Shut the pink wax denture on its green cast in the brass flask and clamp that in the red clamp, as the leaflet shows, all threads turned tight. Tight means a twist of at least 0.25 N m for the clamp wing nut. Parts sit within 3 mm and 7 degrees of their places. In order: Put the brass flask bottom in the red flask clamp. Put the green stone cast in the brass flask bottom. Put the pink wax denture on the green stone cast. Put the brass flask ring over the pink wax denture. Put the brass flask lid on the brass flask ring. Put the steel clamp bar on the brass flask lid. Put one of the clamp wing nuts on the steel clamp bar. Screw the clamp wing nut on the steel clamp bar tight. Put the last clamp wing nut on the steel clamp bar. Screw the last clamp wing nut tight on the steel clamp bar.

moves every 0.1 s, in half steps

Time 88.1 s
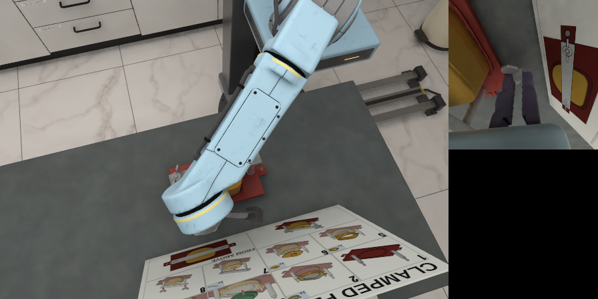C567 R492667282500600500522500402012e536590347

R484420528500506500500
R484418528500506500500
R482420531500506500500
R478424532500506500500
R469428537500510500500
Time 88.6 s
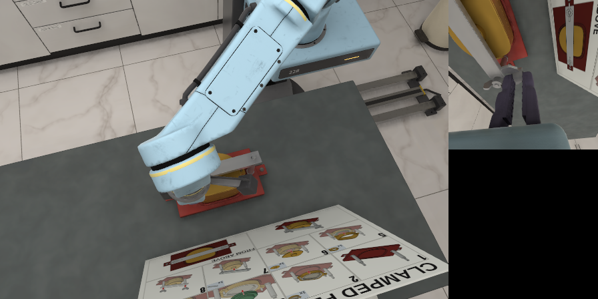C567 R487645290500600500516500401012e536579355

R462438539500516500500
R460462540501520497500
R455486537502522499500
R446514535500524500500
R442536537500528500500
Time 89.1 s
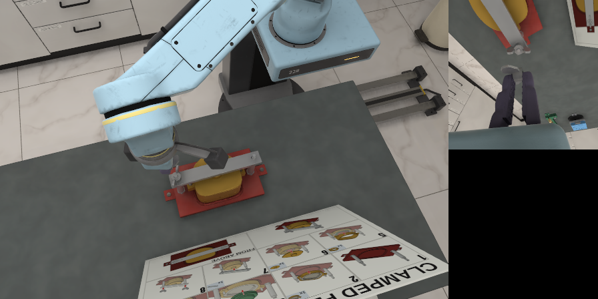C567 R475637300500600500497500400012e531575360

R443552532500528500500
R448562527500526500500
R451568524500526500500
R451572524501526502500
R456570520501524502500
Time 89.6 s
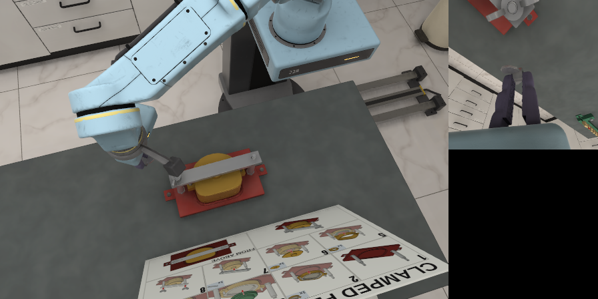C567 R461654308500600500472500404012e523582357

R456570520500524500500
R453570519500524500500
R457566517500522500500
R471554513500516500500
R481538508500510500500
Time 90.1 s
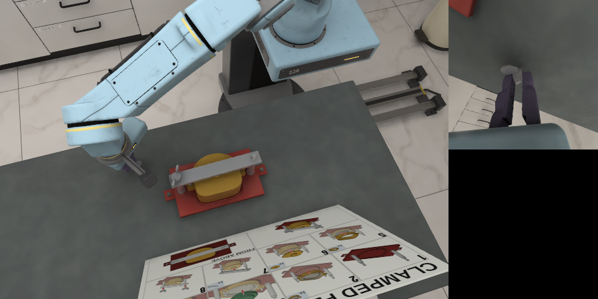C567 R450672313500600500453500412012e515592354

R491520505
R498506501498502501500
hold
hold
R500500500
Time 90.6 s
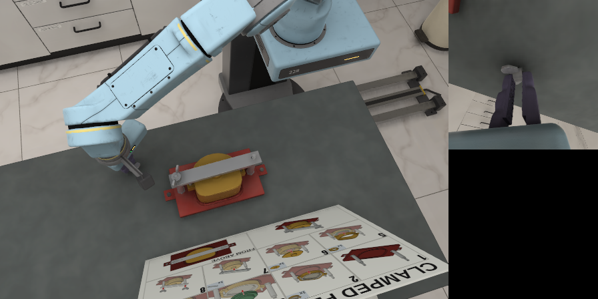C567 R449675313500600499451499413012e514593353

R500500500502498499500
R500504500
R500508500
R500508500
R500506500
R500500500
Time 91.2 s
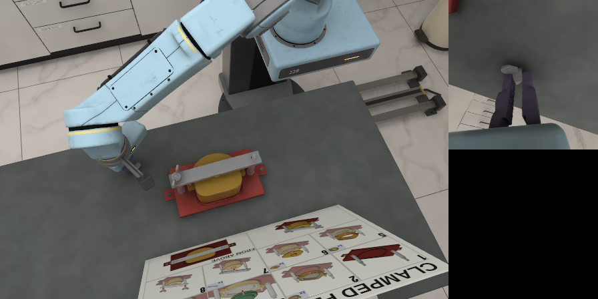C567 R449675313500600500452500412012e514594353

hold
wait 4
R500500500500500500510
R500500500501500502509
hold
hold
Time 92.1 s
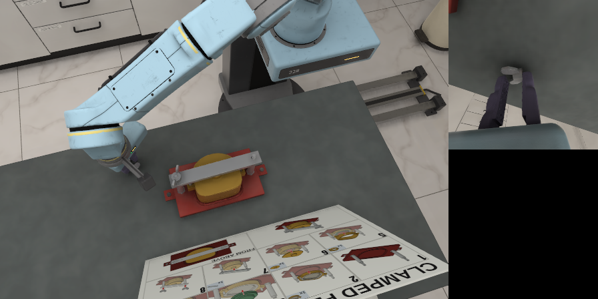C567 R449675313499600500452500412021e514593353

R499494503500496500500
R497480509503488503500
R494474521505474509530
R494482535505456515500
R498492540504442520500
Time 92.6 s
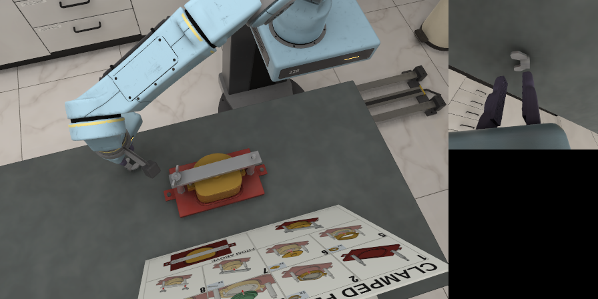C567 R448671318493600502470500405027e516588355

R503494530503432524500
R508494512501428525500
R513496496498428526500
R515496487493430525500
R517496482491428524500
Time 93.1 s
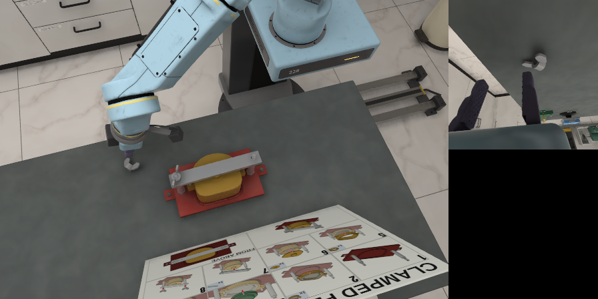C567 R450670320472595489535500406051e521576364

R517496482488430523500
R519496481485434519500
R519496481484438515500
R516498485483446512500
R513502488486458509500
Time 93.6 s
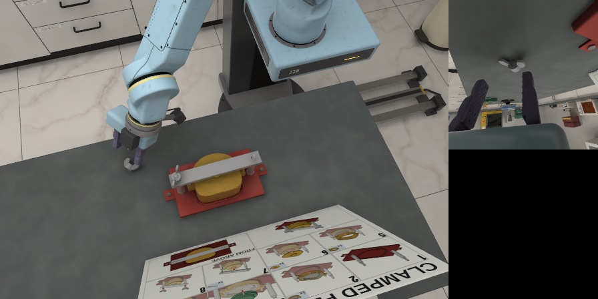C567 R455670315471587459582501443051e510569381

R508512493491476505500
R505522496
R500518500
hold
hold
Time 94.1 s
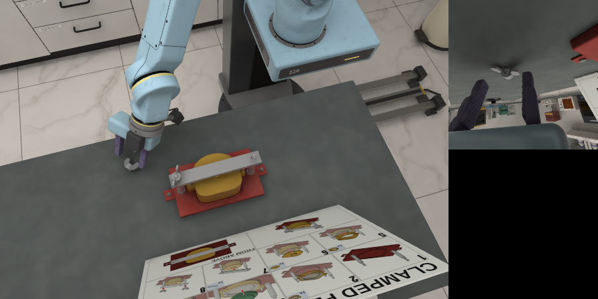C567 R456673315474584453588500452051e503571385

hold
R499500498
R496502495500504500500
R494504494500506500500
R493504492500508500500
R491504492500508500500
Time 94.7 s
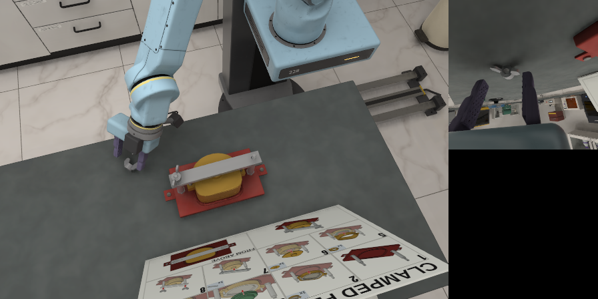C567 R455673313472584454585500448051e504572382

R496506493500506500500
R497510497
R499512498
R499512498
R499510498
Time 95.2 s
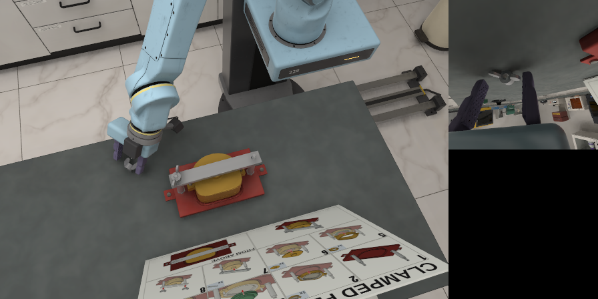C567 R454676312471584455584500446051e504573380

R497510499
R498508501
R500508500
R502508499
R500500500
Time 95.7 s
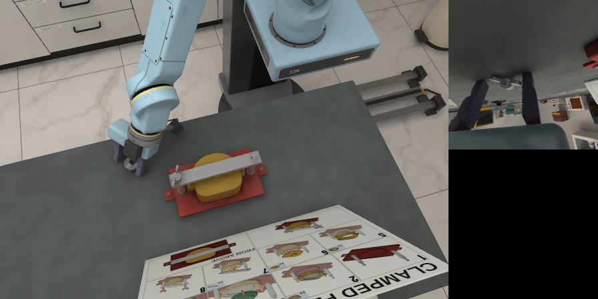C567 R454677312470584455584501446051e503574379

hold
hold
hold
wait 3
R497500503500500500487
hold
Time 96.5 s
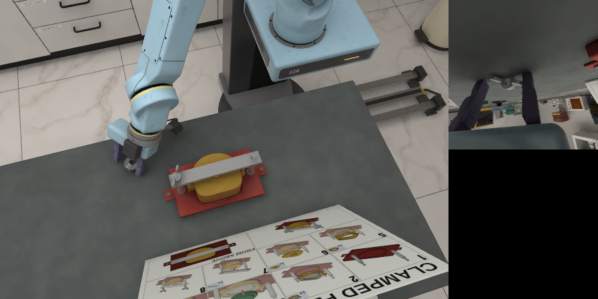C567 R453677312471584455584500446050e503574380

R498500501
hold
R500500500500500500494
hold
hold
hold
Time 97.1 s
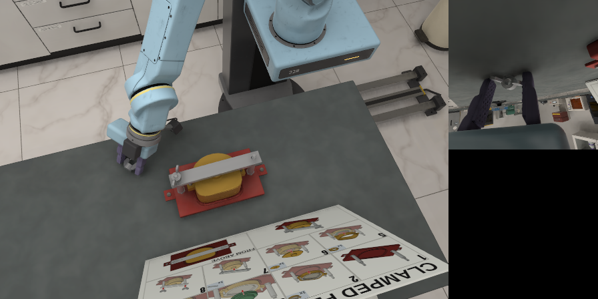C567 R453677312471584455584500446039e503574380

R503478503501504497500
R509458508505510496500
R520458519514524490500
R530470529522536483500e578476468
R538472534525546478500e574482469
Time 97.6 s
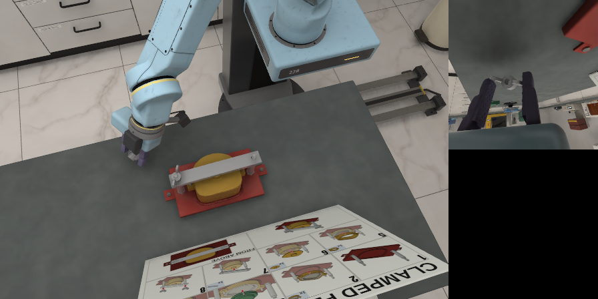C567 R456670315471589464576499436040e515569376

R543474543525554473500
R548476540524556470500
R550476539521556466500
R551474537517554466500
R552474532514554462500
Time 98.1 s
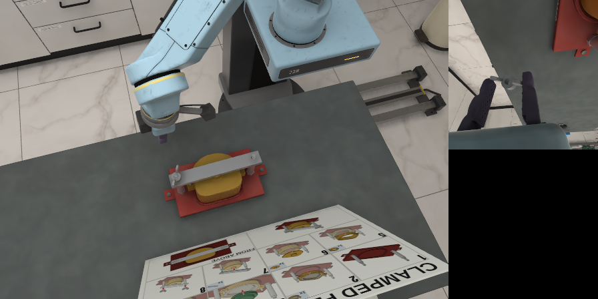C567 R470662327490599496531499405039e528566372

R554476519509556462500
R553476509505554461500
R555476496500554460500
R556478485496556459500
R557480474493554463500
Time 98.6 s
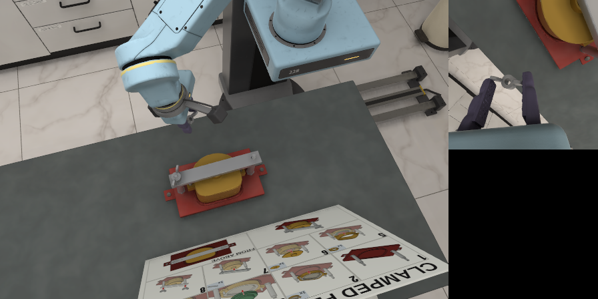C567 R485656328525597494479500402039e528564375

R555478468489554464500
R555476462484556463500
R555478460481554464500
R554478458475554468500
R551476461473554473500
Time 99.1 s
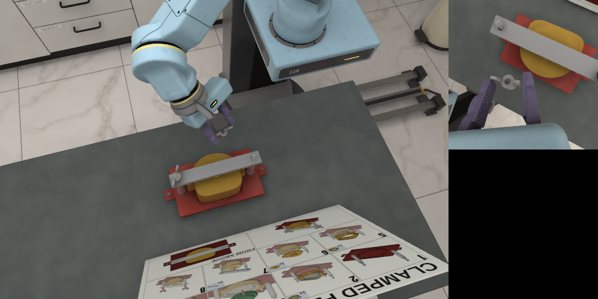C567 R500650318544582462434500425039e530561379

R549476462471554475500
R543478464473550479500
R538480467471546482500
R535482470472544485500
R525492478478536490500
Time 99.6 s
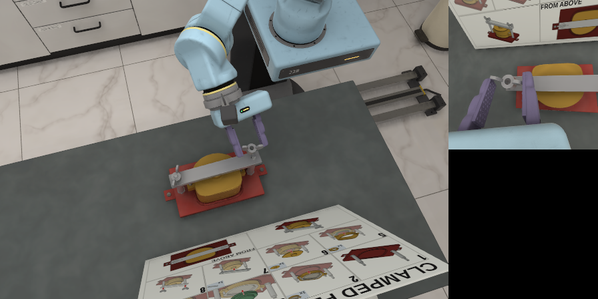C567 R511644308531559425408500462039e538555386

R513512488486522496500
R503522497
hold
R500502500500502500500
hold
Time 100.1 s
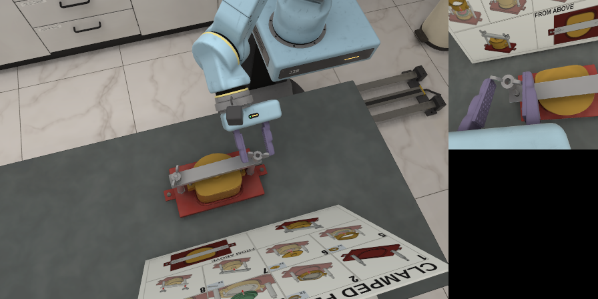C567 R513647307524554419404500472039e539556384

hold
R499500503
R498502507499500498500
R497504511
R497504511501500497500
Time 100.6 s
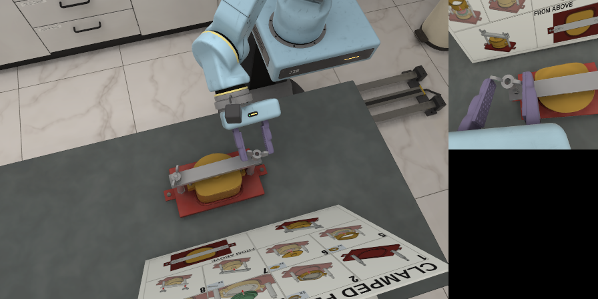C567 R512647308524553419404501472039e538556384

R499502511
R500506506
R499510503
R497512499
R500508500499500498500
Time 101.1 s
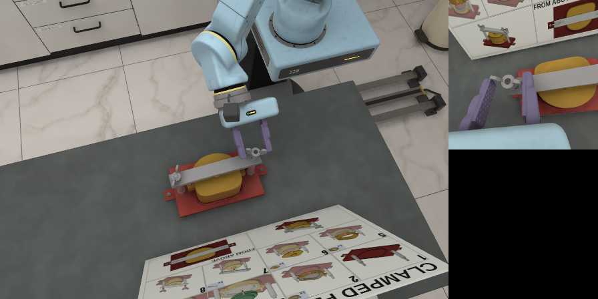C567 R512649310525554419404502472039e537556384

R500506500
R500506500
hold
R500506500
R500510500
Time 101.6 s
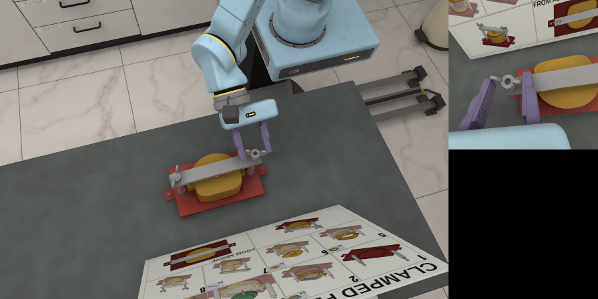C567 R512651310525553419404502472039e536557382

R500512500
R500510500
hold
hold
R502500499500500500506
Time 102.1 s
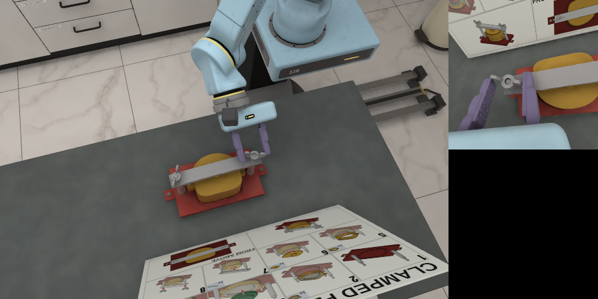C567 R512652309525553419404502472039e536558381

hold
hold
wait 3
R502500499500500500517
hold
hold
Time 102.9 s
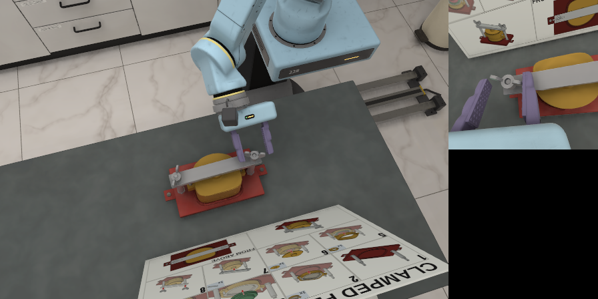C567 R512652309525553419404502472052e536558381

hold
R500500500509498503504
R495500497526498509500
R494498495539498511500e537490503
R494496495546498515500e555496489
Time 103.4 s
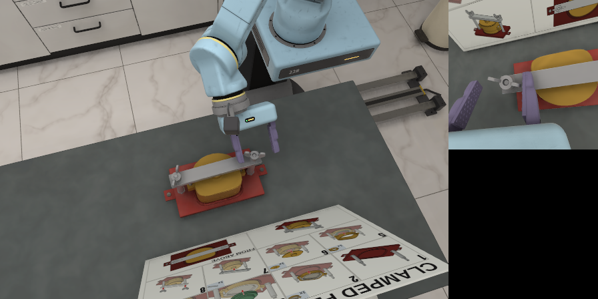C567 R511652309523567430404503471060e540557382

R496498495549500516500e569506472
R501500496551500516500e579518457
R503502497551500518500e583530445
R506504500554500519500e580540442
R511506501556500518500
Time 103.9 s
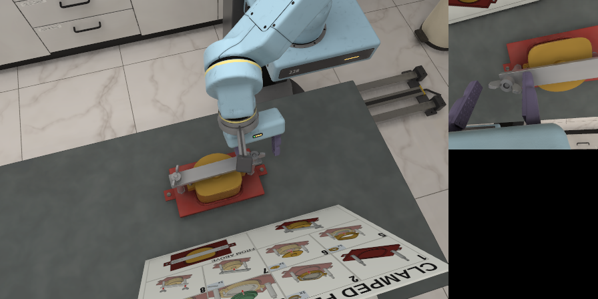C567 R512652308511594468404501471060e560562371

R511508503551500518500
R510508505545502516500e533538458
R508504504530502510500
R503502501
hold
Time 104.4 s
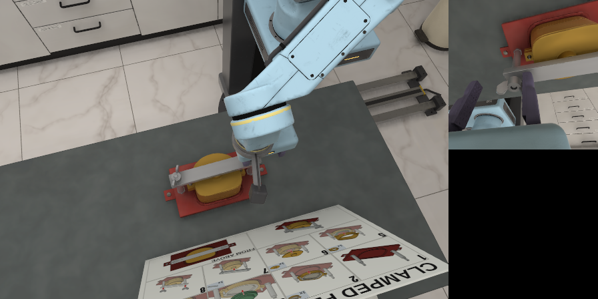C567 R514653309500600500404500472060e568570362

hold
R493496513500496500500
R490492528500492500500
R499492544500490500500
R519498547499490498500
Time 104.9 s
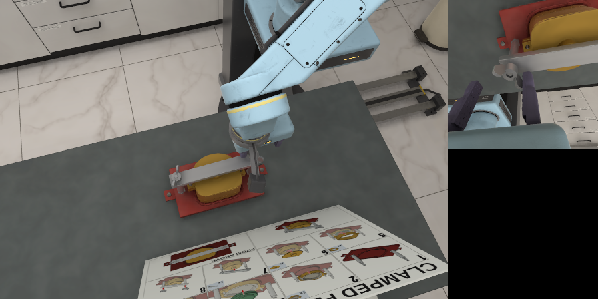C567 R513652314500600501406500467060e568567365

R539500532499488498500
R550500512500488500500
R547500483500490500500
R534500462502488499500
R507500450502488499500
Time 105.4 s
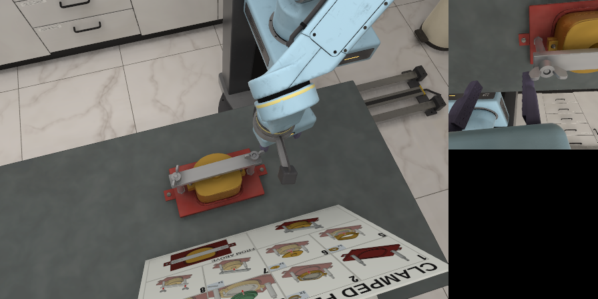C567 R523652316500600500409500458060e572565369

R483500453500488500500
R461500470498490501500
R448500489498488501500
R450500515500488500500
R459500542500490500500
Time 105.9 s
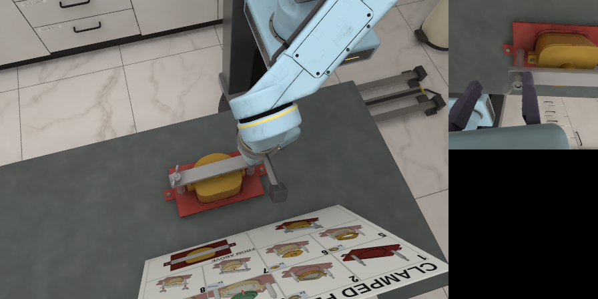C567 R515652309500600501415501447060e566568364

R489500554500490500500
R516500552500488500500
R539500532500488500500
R552500511500488500500
R547500483501488502500
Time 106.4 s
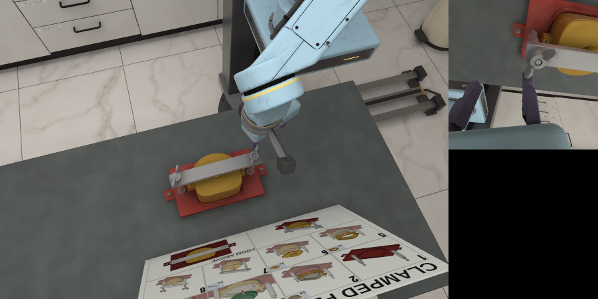C567 R519652319500600500421500439060e568562372

R534500460500488500500
R507500450500488500500
R481500451500490500500
R457500469500490500500
R445500492500488500500
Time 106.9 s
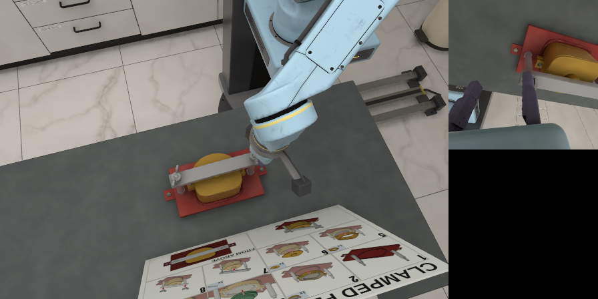C567 R520652308500600501428500431060e566566366

R450500520500488500500
R457500545500488500500
R487498554498488501500
R517498549501490502500
R539500532501488502500
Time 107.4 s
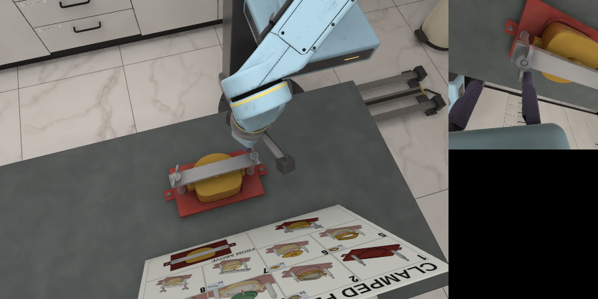C567 R514652318500600500436500423060e562562372

R550500507500488500500
R546500480500488500500
R531500459500490500500
R504500451502490499500
R479500452500488500500
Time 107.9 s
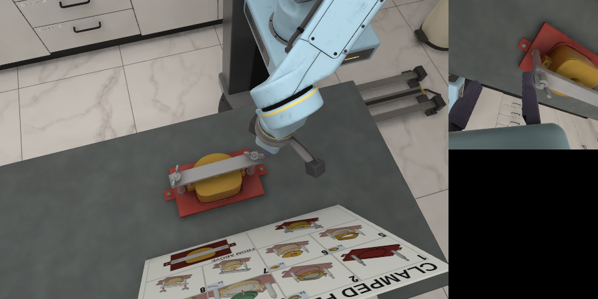C567 R523652312500600501445501417060e566563371

R455500470500488500500
R446500494500488500500
R450500522498490501500
R463500543498490501500
R491500553500488500500
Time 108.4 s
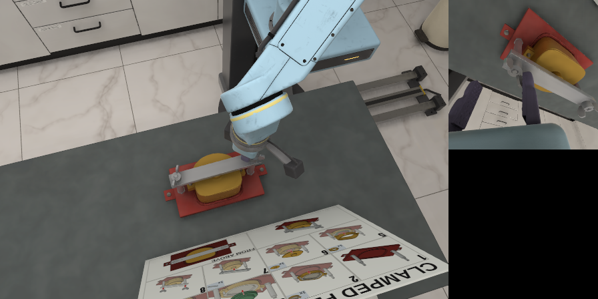C567 R512652313500600500454500411060e559563369

R519500549501488502500
R540498529501488502500
R550498506502488499500
R544500478502490499500
R529500460500490500500
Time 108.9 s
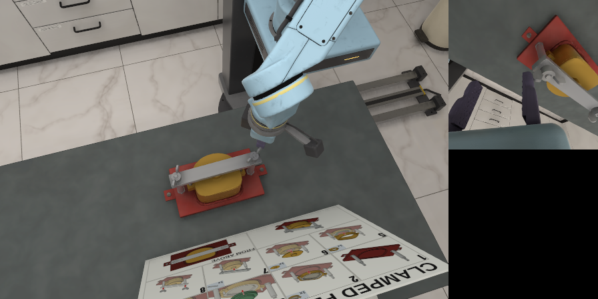C567 R521652317499600500465500406060e563559375

R503500449500488500500
R478500450500488500500
R462500472500490500500
R462500493500492500500
R475500499
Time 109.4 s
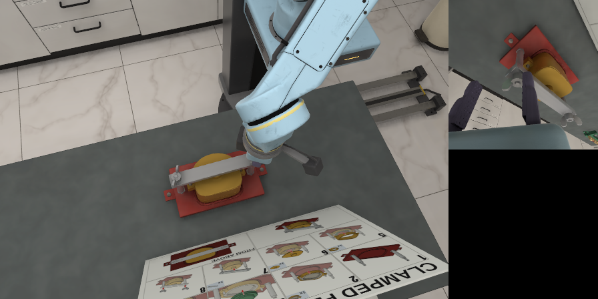C567 R517652308500600501474501403060e560564368

hold
hold
hold
R499500504500516500462
R497500505500532500500
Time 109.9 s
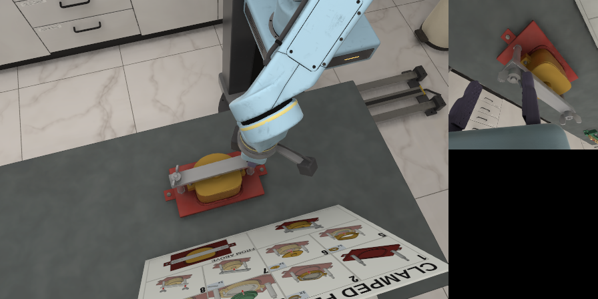C567 R516652308499600501473500404060e559564368

R496500508500538500500
R496500508500540500500
R496500508500540500500
R497500505500540500500
R497500505502540499500
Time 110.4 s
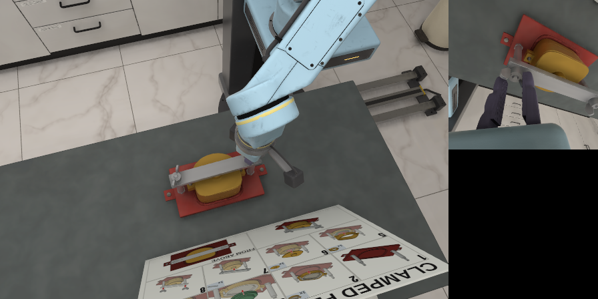C567 R515652310500600500438500421022e562565367

R497500505502540499500
R497500505500540500500
R498502507500540500500
R497502509502540499500
R499502509503540501500
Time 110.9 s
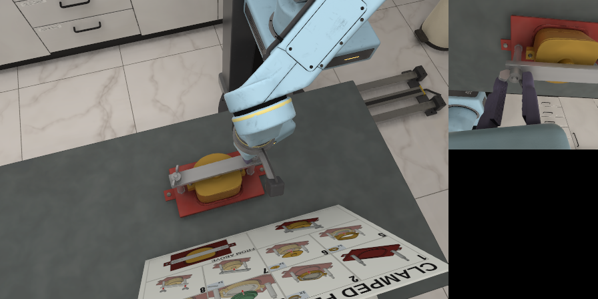C567 R514652310500600500414500449023e566567365

R499502509503540501500
R499502509502540499500
R499502509502540499500
R499502509502538499497
R499502509502530499500
